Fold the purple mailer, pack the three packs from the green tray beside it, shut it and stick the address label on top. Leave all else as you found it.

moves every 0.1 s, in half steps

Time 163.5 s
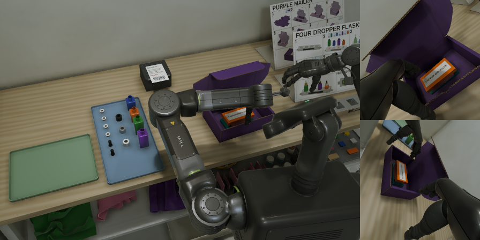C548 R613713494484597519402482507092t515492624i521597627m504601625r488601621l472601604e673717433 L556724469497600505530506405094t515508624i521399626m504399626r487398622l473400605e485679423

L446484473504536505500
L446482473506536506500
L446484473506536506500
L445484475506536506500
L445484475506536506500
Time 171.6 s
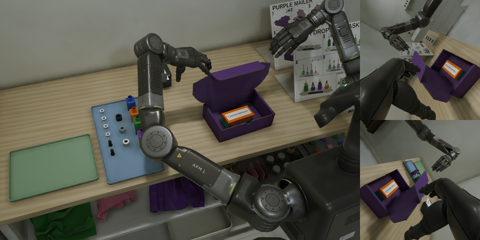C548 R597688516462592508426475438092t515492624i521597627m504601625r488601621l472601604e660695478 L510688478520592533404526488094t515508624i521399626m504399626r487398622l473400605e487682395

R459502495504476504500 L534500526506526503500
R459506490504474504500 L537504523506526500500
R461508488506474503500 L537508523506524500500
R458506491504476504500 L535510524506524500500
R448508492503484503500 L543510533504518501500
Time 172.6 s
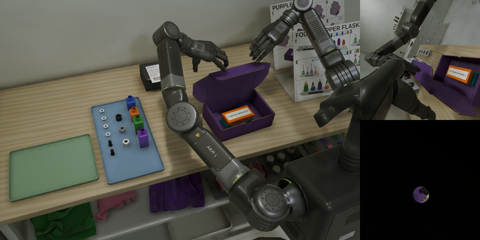C548 R577692514457590500448475418092t515492624i521597627m504601625r488601621l472601604e640685476 L526691491529590532405525517094t515508624i521399626m504399626r487398622l473400605e503679414

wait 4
R501498496
hold
R501498496
hold
hold
R501524496e511522503 L503524497
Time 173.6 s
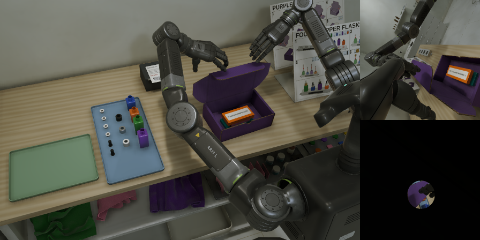C548 R577691514457590500448475418092t515492624i521597627m504601625r488601621l472601604e641686476 L525692491529590532405525517094t515508624i521399626m504399626r487398622l473400605e503679414

R501552496e518544507 L503552497e482530490
R503568497 L500568497
R501560496501502501500i500505498 L501560496503498500500
R504542487508508506500i500506498 L506540489511490503500
R509522480517516512500 L509520480521482504500
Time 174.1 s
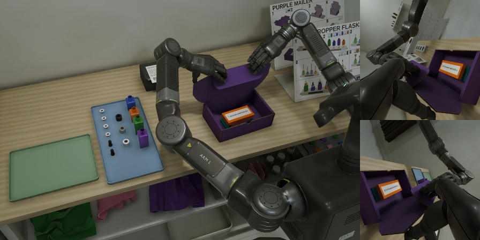C548 R577705513455589503446476419093t515492624i521598626m504602625r488601621l472601604e647700477 L526705491528589535404524515095t515508624i521399626m504397625r487398622l473400605e496689409

R512506475522522517500i501506497 L512508475528478506500
R512504472524524519500i501504498 L513506473530476507500t500499500i500498499m500501500
R510506473521528516500i500502499m499499501 L514508475525472506500t501494501i500499500m500502500
R507508473514532514500 L517508478520468500500t501490502i500502500m500503500e461514429
R502508473508536514500i500502499 L520508480517464497500t502489503i500502501m500504501
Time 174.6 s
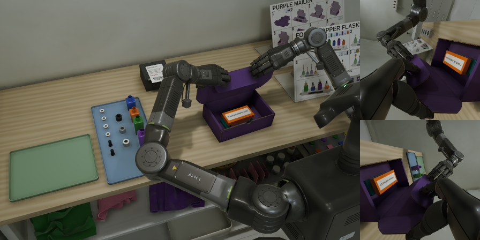C548 R579706508448580531431482430093t512492624i521598627m504602625r488601621l472601604e664718474 L528707486513580559402518498091t512504625i521400626m505397625r487398622l473400605e482695389

R497510472505536514500t504501501 L523510483514462495500t503493502i500501501r500505500l499502501
R493510470496532516500t505501501 L528510486509468486500t503497501i500499500m499502501
R492510469484526521500t506502501m500498500 L533510488505474476500
R488510473477520525500t507503502m500499500 L533510493503478469500t503496500i500501500m499501500
R483508477477518528500 L531510498503482463500
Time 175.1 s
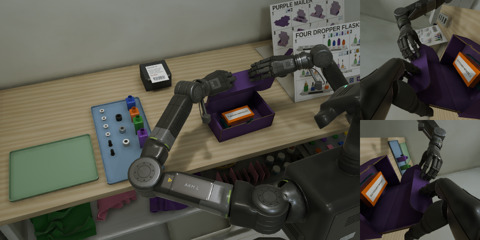C548 R577708500445574540420467451093t514491624i521597627m504600625r488601621l472601604e672730468 L535708482507573567409533474086t513501626i521401626m505400625r487403622l472404606e478698377

R485502484473512527500t505503501 L524502502502488462500
R490494490470506527500t503504501 L516494502498494460500t502499500i500497499r500501500l500499500
R494488497469502525500m500501500 L510488504496498459500t503500500i500495499
R494486500469500525500 L506488506496498459500t503501500e504532499
R494486503470502527500t501504501i500506498 L504488507498498460500t503501500i500495499e506534497
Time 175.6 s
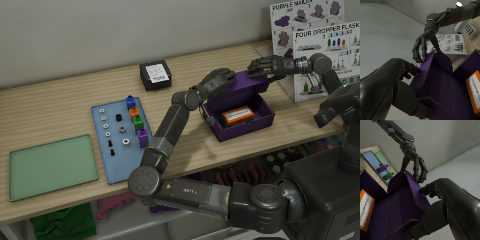C548 R574707498431568525428439467093t517491624i521597627m504601626r488601621l472601604e671738464 L538707483528568567427561469086t512503625i521402627m504401625r487403622l472403606e478706375

R496486504470502527500i500506498 L501488507500496460500i500497499m500499500e507540499
R499490501480502520500 L503492503500498472500t504504500m500498500r500495500l500496498
Ri500503499 L503496500t505504500
R499496499t501505501 Lt505503500
Rt501505501
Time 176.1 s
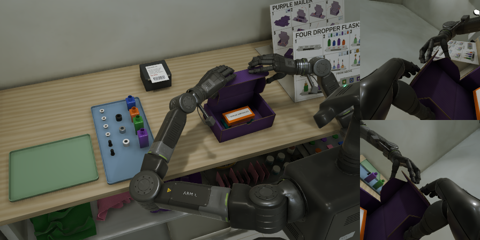C548 R573705499423562517436426478093t516492624i521598627m504601626r488601621l472601604e670743461 L539705484539562568440573468096t514510624i521399626m504399625r487399622l472399604e479711374

Rt500505501 Lt504499501
hold
Lt504497501
hold
L503498500t503496501e508524506
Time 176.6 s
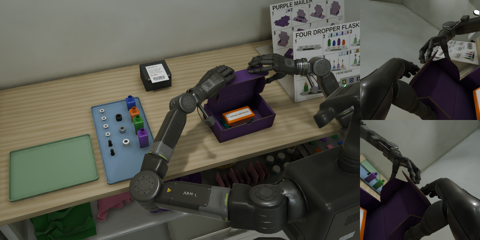C548 R573705499423562517436427478092t515492624i521598627m504601626r488601621l472601604e669743461 L539705484539562568440573468096t516510624i521399626m504399625r487399622l472399604e479711375

Le515540510
Ri501505499 Lt502496501e517548512
Rt500505502i501505498 Le518546513
Lt502496502e521546513
Ri500500499 Lt502496501
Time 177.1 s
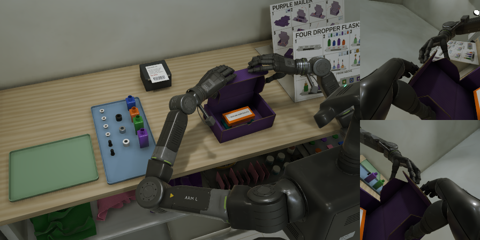C548 R573705499423562517436427478094t514493625i521602625m504601626r488601621l472601604e669743461 L539705484540562568440573468095t516509624i521399626m504399625r487399622l472399604e483721377

Ri500499500 Lt502496501
Rt502503501
Lt501496501
Lt502497501
Lt501497501
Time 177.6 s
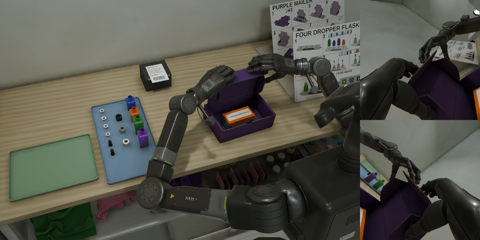C548 R573705499423562517436427478092t514494625i521601625m504601626r488601621l472601604e669742461 L539705484540562568440573468094t516507624i521399626m504399625r487399622l472399604e483722377

R501498501492502500500t502502501 L500496500496498493500
R501496507477504500500 L494496506486496483500
R501496516465506501500t503501500 L491494511478494474500
R501496518460508502500 L490496513475494471500
R503496517460508502500 L490496513473494470500t501497500
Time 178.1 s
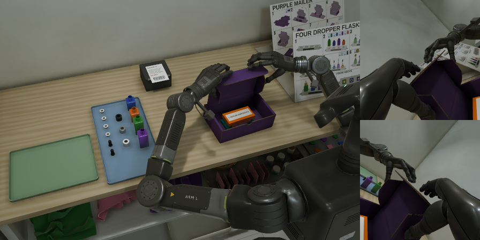C548 R573705502424564505436424499093t515494624i521601625m504601626r488601621l472601604e669741462 L537705486549564559455576454093t515507625i521399626m504399625r487399622l472399604e483721378

R504498516462508501500 L489498511473494470500
R503498514470512498500t502501501 L491498511476488479500
R499500507486524491500 L497500508483476497500
R496500501497532486500t502500500 L501500504487468510500
R497502500502534482500 L504500501490466515500
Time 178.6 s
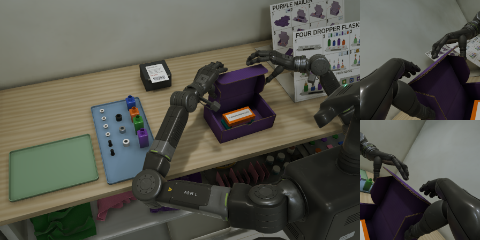C548 R573705504429570507433430524093t515493624i521601625m504601626r488601621l472601604e671740463 L535706488543571556471570435093t515506624i521399626m504399625r487399622l472399604e480713377

R497502503497528483500 L503500503487472510500
R497502506490516487500 L500500506484484501500t502499501
R497502506482502493500 L496502507480498491500
R497502506473488495500t501501501 L496504507478512483500
R497502506470480498500 L499504507478520477500
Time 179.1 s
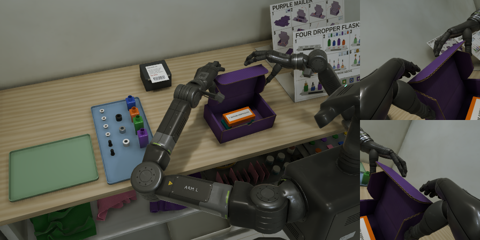C548 R573707506436577503429440536094t515492624i521601625m504601626r488601621l472601604e670735466 L534707490541577548477560423093t515507625i521399626m504399625r487399622l472399604e479706379

R497504506469476500500 L501504507478524477500
R497504503469476500500 L503504506478526477500t502499500
R497504503467476498500 L504504504476526479500
R496504496480480497500 L507504499485520487500
R500504486507490496500 L513502490501510507500
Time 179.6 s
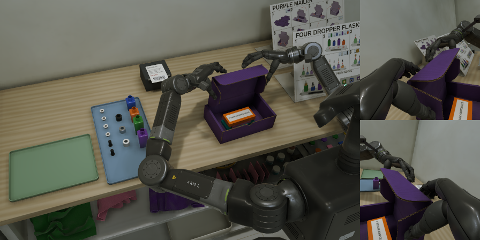C548 R572708505441575470420450533094t515492624i521601625m504601626r488601621l472601604e664731469 L535709490563575522469550419094t515508624i521399626m504399625r487399622l472399604e484710388

R503504475528496495500 L517502480515502524500
R506504469535500493500 L519504476521498530500t501499501
R505506470537502495500 L519506476521498530500
R505508473535502496500t501502501 L519508479521500530500e486488477
R505508473535500496500 L519508479521500530500e488486479
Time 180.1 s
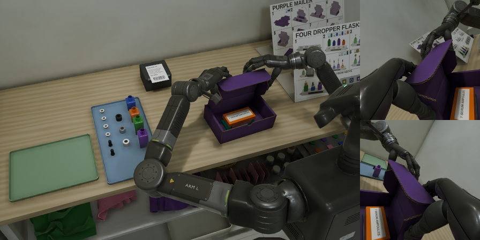C548 R573711499445583495417446517095t516491624i521601625m504601626r488601621l472601604e668733467 L539711485542584536455553428095t516509624i520398625m504399625r487399622l472399604e481708383

R503510472534500495500 L519508479521500530500e490490479
R503510472534500495500 L520510478521500530500t500497501i501501500e492492480
R505510470537500495500t499504501i500500501 L520512478519500529500t499497501e492494480
R506514472537500498500 L519514476522500526500t499496501i502501500e492498477
R509516472535500505500t499504500 L516516473527500522500t499496501
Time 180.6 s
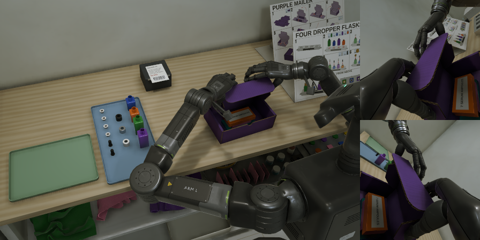C548 R574713494448583519415447502095t515492624i520603625m504601626r488601621l472601604e674735465 L542713481522584550444553437095t516509624i521399625m504399625r487399622l472399604e479706378

R513524470532498510500 L513522470529500519500
R516526470532498513500i501497501 L512524469532502516500t499496501
R516528473532498513500i501497501 L512526472532504516500
R514532475534496512500t500503501i501496501 L510530473532504516500t500496501
R513528479528496509500 L509526477527504513500
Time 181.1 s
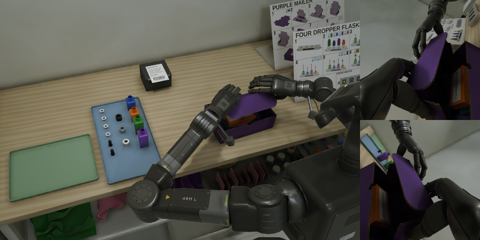C548 R577720488439567542422440482094t515493624i521601626m504601626r488601621l472601604e684745454 L544721474511567573433560455094t515507625i522399625m504399625r487399622l472399604e477712367

hold
Ri501498500 Li500501501
R501498501501500501500 L500498500501500501500i499501501
L501498499t500497500
Rt500502501
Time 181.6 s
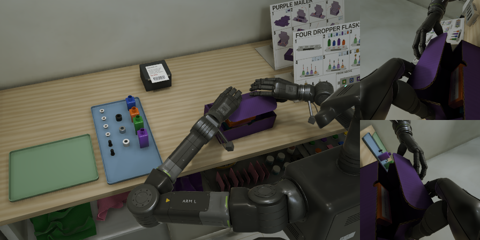C548 R578721487438564545423440480092t515493624i522599626m504601626r488601621l472601604e687747451 L544721473510564576432560458094t515507624i521397625m504399625r487399622l472399604e478714365

Li500503501
Ri500501500
L501500499t501498501
R500498500t501502501i500501500 L503500500i501503500
hold
Ri499501500
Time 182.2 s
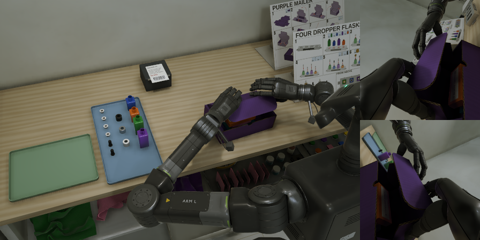C548 R578721487438564545423440480094t515492624i522600626m504601626r488601621l472601604e687747452 L545721473510565576432560458092t514507624i521402626m504399625r487399622l472399604e478715365

R499498499
Li500499500
R500498497499500499500 Li500498500
R507486496493508496500
R516472493485516493500 Lt502498501i500499500
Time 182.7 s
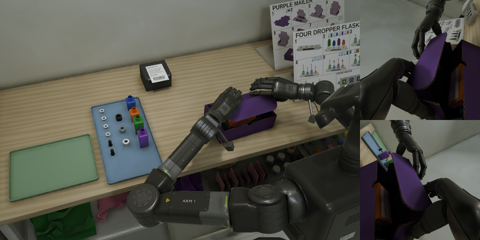C548 R578720487441567545421441484094t515493624i521601626m504601626r488601621l472601604e686746452 L545721473510565576432560458093t514507624i521399625m504399625r487399622l472399604e478715365

R518466490479524490500
R516468487476528487500
R513470487476530487500t500499500
R511470489476528487500 Li501500500
R509468492473528487500 Lt502499500
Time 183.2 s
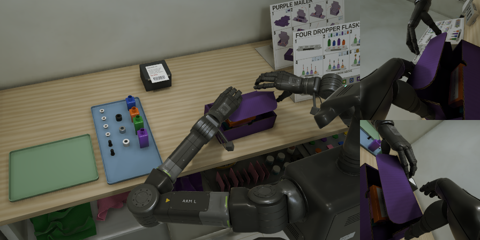C548 R582713484460582541415450516093t515493625i521601626m504601626r488601621l472601604e678742459 L545721473510565576432560458093t515507625i521398625m504399625r487399622l472399604e478715365

R504468493473528487500
R497470494475530486500
R490472496476528487500 Li500501500
R483476500476528487500
R477484500475528486500
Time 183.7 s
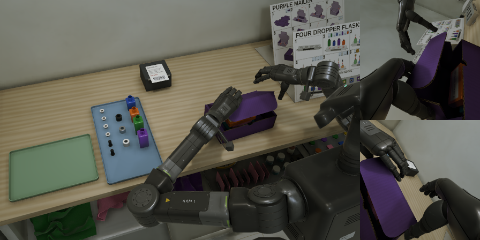C548 R581707484479594528418467548094t515493625i521601626m504601626r488601621l472601604e663730470 L545721473510565576432560458093t515507624i521399625m504399625r487399622l472399604e478715365

R476488498475528486500e446442528
R475492497476528487500e464430526
R476494498476528487500e476424524
R476498498476528487500e477428520 Li500501501
R480502500476528487500e480432514
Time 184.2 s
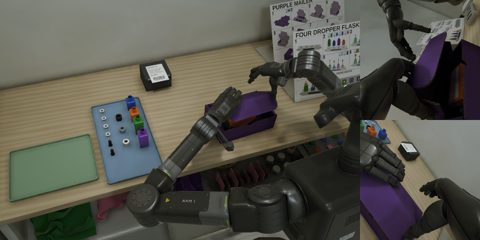C548 R574707483496599510431490572094t515493625i521601626m504601626r488601621l472601604e653713476 L545721473510565576432560458094t515507624i521397625m504399625r487399622l472399604e478715365

R482504498476528487500e480436511 Lt502499501
R484504498476528487500e482440507
R486508497475528488500e482444504 Li501503501
R487508498475528488500e483446503 Lt501498501
R487510498476528487500e484448501
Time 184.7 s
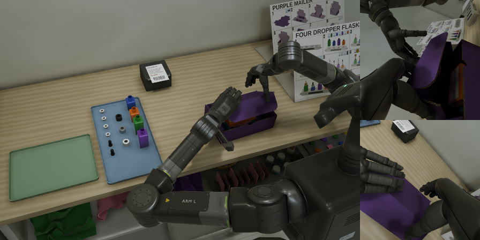C548 R570709482507599486452515586094t515493625i521601626m504601626r488601621l472601604e648697477 L545721473510565576432560458095t516508624i521399626m504399625r487399622l472399604e478715365

R492524500480524488500e489464500 Li500502500
R494538500485518493500e496484499
R499532499492510497500e503498500 Li500501499
R501512499497504500500 Lt500498500
Li500499499
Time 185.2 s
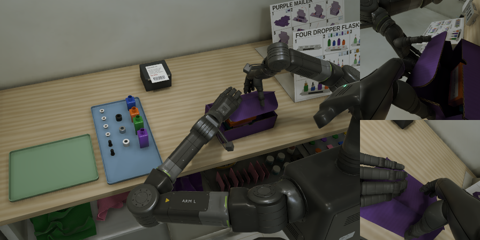C548 R569715481510597476463526589094t515493625i521601626m504601626r488601621l472601604e646692477 L544722473510565576432560458092t515507624i521401625m504399625r487399622l472399604e478715365

hold
Li500499500
Li500499500
R503498500
R506498500
Lt500500501i500500501
hold
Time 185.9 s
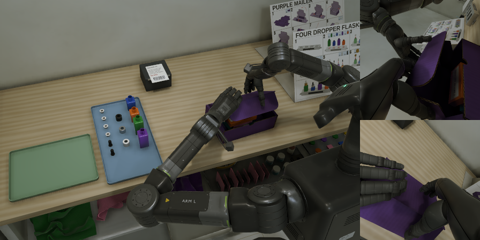C548 R569715481510597476462526589094t515493625i521601626m504601626r488601621l472601604e647693477 L545721473510565576432560458094t515507624i521398625m504399625r487399622l472399604e478715365

hold
hold
R501516499506500503500t500501500i500498500m500498500r500497500l500498501e510500502
R501532499511500506500t500506500i500493500m500493500r500492500l501494503e523498503 L500498497500500500500i501503501
R503530500515500507500t500511500i500489500m500489500r500488500l501491504e523500503 L490484482497500500500
R503516500515500507500t500508500i500490500m500489500r500488500l501492504 L479468464496500501500i501503501
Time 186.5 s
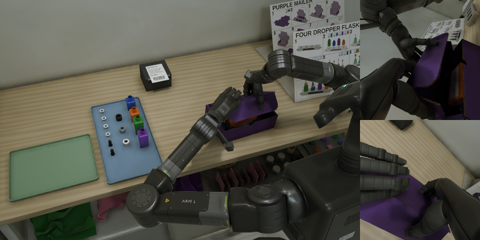C548 R569720482507598483462518591084t515497625i521595626m504596625r488594621l472596607e650692478 L544721472511565575432560458093t515507624i521399626m504399625r487399622l472399604e477713364

R503512497514500506500t499500500i500501500m500501500r500497500l500497501 L474464462489498503500t500501500i500501500
R503512497514500506500t500504501i500500501m501500500 L475470466480496503500i500499500
R504512499513500504500t500507501i500498500m500498500 L476478470477494503500
R503510500511500506500t501509501i500495500r500498500l499500500 L476482470475494503500
R501510501511500506500i500495500m500497500 L473486470475494503500
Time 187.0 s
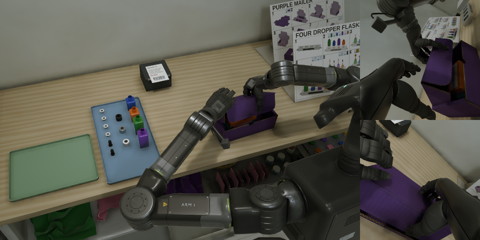C548 R569722482502600496461505592076t515502625i521592626m504593625r488590621l473589609e653694478 L536715463507576564433551446094t515508624i522399626m504399625r487399622l472399604e474703356

R503510500511500506500m500497500 L472488469476494504500
R503508500511500503500i500497500 L471492470476494504500
R503510497513500504500t500504500r500499500l500501499 L471494470476494504500
R504514496514500506500i500498500 L469494471475494503500
R507516493514500506500t500505500i500498500m500499500r500498500l500501499 L472494471477494503500
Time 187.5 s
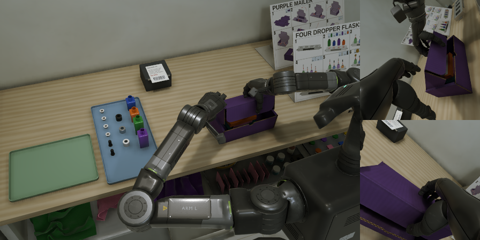C548 R569724482498600506461494592071t515504625i521589626m504590625r488588622l473586610e654696478 L529714455502588548435537434094t515508624i521399626m504399625r487399622l472399604e474698352

R507518493514500506500t500505500i500497500m500498500l499502499 L472494471477494503500
R506520492514502506500r500498500l499502499 L471496470476494504500
R507526490511500506500t500505500i500496500m500497500l499502499 L469496471475494503500
R509530489510500504500 L472494474477496503500
R506524492 L483496483484498501500
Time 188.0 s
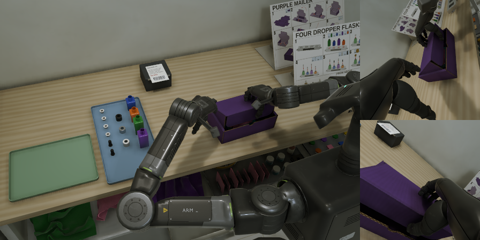C548 R569729481492598518461480590069t515505625i521588625m504590625r488586622l473583611e656700478 L520713447498596529438521425094t515508624i521399626m504399625r487399622l472399604e474695350

R504514496
hold
hold
hold
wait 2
L504496501
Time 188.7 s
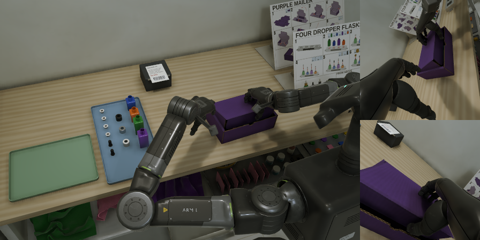C548 R570730480491597521462478590068t515506625i521588625m504590625r488585622l473583611e656700478 L519713446497597524438517424094t515508624i521399626m504399625r487399622l472399604e474695350

hold
hold
hold
R511508492494502497500t500502500i500499500m500498500l500502500
R519512485490502496500t500499500i500499500m500499500l500501500e506500500
R517516483487502496500i500501500m499500500r500501500 Le500494497
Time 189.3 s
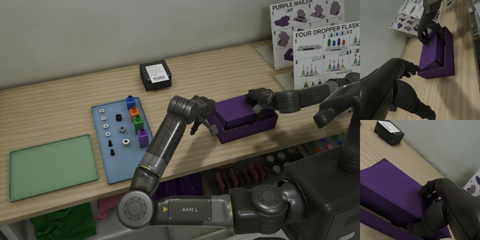C548 R571731479492598519462480590071t515505625i521589625m504592625r488585622l473584611e657700478 L519713446497597524438517424094t515508624i521399626m504399625r487399622l472399604e474695351

R513518487487500496500t500499500m500501500r500502500l500501500
R509520489490500496500t500499500i500501500r500503500l500502499
R507520490490500496500t500498500i500501500m500499500r500504500l500503499
R507522490490500496500t500490500i500509500m500505501r500512500l500509497
R507512493490500496500t500490500i500508501m500507501r500512500l499514495
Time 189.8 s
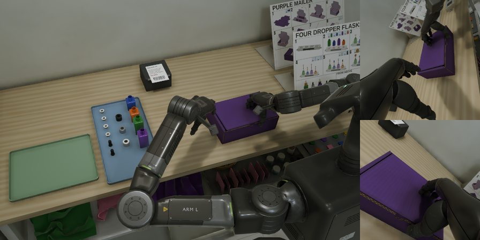C548 R572735476495599512462487591078t515502625i521593625m504597624r488589622l474584611e657702478 L519713446497597524438517424094t515508624i521399626m504399625r487399622l472399604e474694350

R511480494i500507500m500507501r500510500l499511496
R516448499l499507497
R528430506m499500500l499506497
R545432509m500498500l499506497
R562442512e557466498
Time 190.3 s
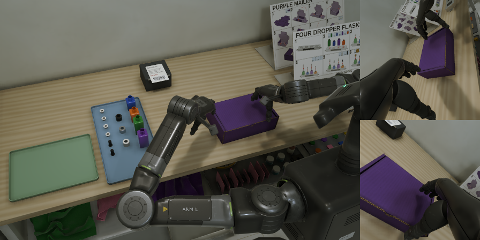C548 R578724476496600509461491592095t515492624i521601625m504603625r488601622l473596606e662696478 L519713446497597524438517424094t515508624i521399626m504399625r487399622l472399604e474694350

R564456511m500498500
R544472508m500499500l499504498
hold
hold
hold
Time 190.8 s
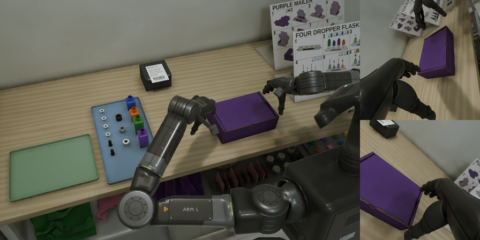C548 R587718478496600508461491592094t515492624i521601625m504601625r488601622l473599605e670693477 L519713446497597524438517424094t515508624i521399626m504399625r487399622l472399604e474694350

hold
Li499500500m500501500
Lt500501500i498499500m500515499r500507500l500501501
Lt500502500i496497499m500542484r500533494l502521506
Lt500504499i495496498m501553461r502558468l505549497
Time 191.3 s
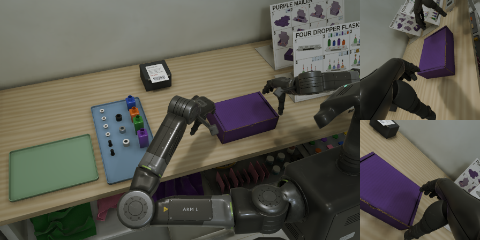C548 R586718478497600508461491592094t515492624i521601625m504601625r488601622l473599605e670693477 L519713446497597524438517424081t515509624i519398625m504429617r487421620l473412609e474694350

Lm502538454r503551451l507559470
Lm502516466r502526453l504538450
Lr501505474l502512461
Lm500501495l500499482
Ll501500497
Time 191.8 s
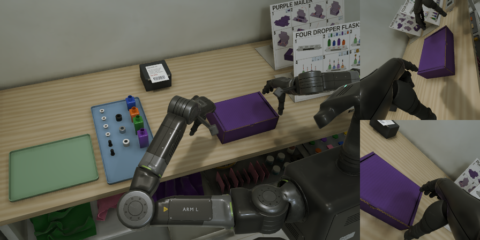C548 R586718478497600508461491592094t515492624i521601625m504601625r488601622l473599605e670693478 L519713446497597524438517424072t515512623i516395624m506456574r490460567l479462562e474694350

Lr500500499l500500498
Ll500500498
hold
Ri500499500l499500500 Li499502501
R507498504500492500500t500506500i500493500m500494500r500494500l500494503 L493498515507492499500t500494502i499512502l500499499
R514498509499478499500t500511500i500488500m500489500r500489500l500489504 L480498539516482496500t500489501i500517501
R518498513499468499500t500511500i500488500m500488500r500489500l500488503 L468500556523476492500t500489501i500514501
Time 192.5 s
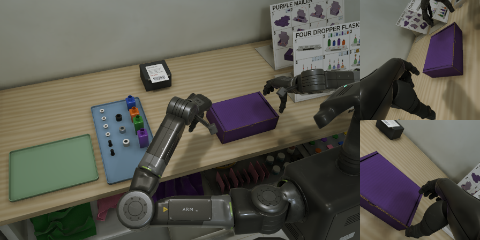C548 R588718479497600508452492588077t515500625i521592625m504593625r488593622l473589609e673694477 L516713451497595531445524420056t515504625i515409625m506456574r490460567l478461560e474695350

R520498514499464499500t500510500i500488500m500488500r500489500l500488501 L465500562526476492500t500489500i500510500
R518498513499464499500t500511500i500488500m500488500r500488500l499493499 L464500563526474492500t500490500i500511500
R518498513499464499500t500511500i500488500m500488500r500488500 L465500565526474492500t500488500i500511500
R518498513499466499500t500510500i500488500m500488500r500488500l500494499 L465500562526474492500t500489500i500511500
R518498513499466499500t500510500i500488500m500488500r500488500l500489500 L465498562526474492500t500490500i500505500
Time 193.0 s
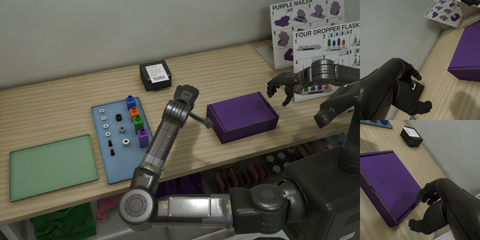C548 R592718483497600505429494571047t515514625i521575625m504577626r488577622l472577609e685696474 L507713467496588548464543417035t515489625i515423626m506456574r490460567l478461559e474699353

R518498513499464499500t500510500i500488500m500488500r500488500l500488500 L467498563527474490500t500490500i500505500e503518525
R518498513499464499500t500510500i500495500m500489500r500489500l500494500 L465500565526472492500t500491500i500504500
R518498513499466499500t500511500i500494500m500494500r500494500l500495500 L467500563527472493500t501494499i501512498m500500499r500499499l501500499
R517498512500464500500t500501499i500498499m500499499r500496500 L465502565527474493500t500500499i500502500m501500500l501500500
R515498513500464500500t500511497i500491498m500496499 L465500565526474492500t500497499i500503499
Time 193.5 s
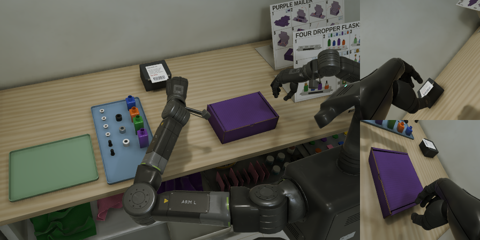C548 R596718486496600503409495542021t515528624i521563625m504564625r488563622l472564609e693698471 L497714486488574566488565425020t515479624i516432625m506456574r490459566l479461559e475707362

R515498513499466499500t500503500i500498500m500498500 L467500563526474492500t499499501i499496501m500500501
R518498513500466497500t500508498i500498499m500498499 L467500563528472492500
R518498513500464497500t502518494i499492497m500495498 L465502565527472493500
R518498513499464499500t500501500i500500501m500499500 L467510563526472492500
R515498513499464499500t501507498i500496500m500498500 L470522560526474492500e562588563
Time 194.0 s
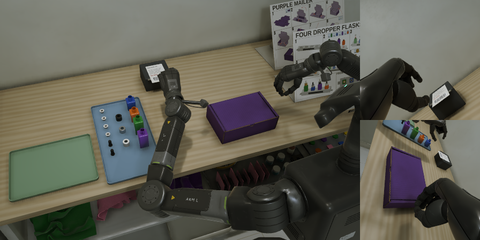C548 R600718490497600501401497512003t516541621i520557624m504559624r488562622l472564609e695700470 L488715504477560577510580441020t515477625i515429626m506456574r490459566l479461559e484725376

R517498512500464497500t499489504i501506502m500503502e493498504 L475546555523478492500e569586556
R515498513500466497500 L480566548516484496500
R517496512499466499500 L483582542509490497500
R515500510497464497500m500501500 L484590541
R513498507500472497500 L490572530
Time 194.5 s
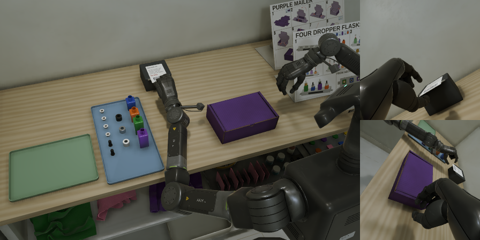C548 R604718493499600500401499483014t515532624i521561625m504561626r488562622l472564609e692700471 L483731515472553580518585450019t515477625i515429626m506456574r490459566l479461559e501743387

L496536513
R501496499500498500500
hold
hold
hold
